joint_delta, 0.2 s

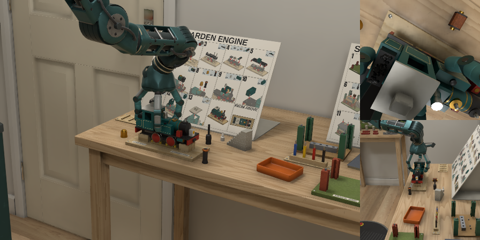R joints 2 28 53 38 -91 74, 506 54 874, 0 -1 -100, 20 -98 1, 89, tips 0 -71 152, 39 22 153, -36 21 153. Torso joints 836. Base. Camera -600 -1058 1433, 69 64 -33, 69 -73 2

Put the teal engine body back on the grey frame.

R500500500500500500542t500488500i525514499m475514500 B500500500
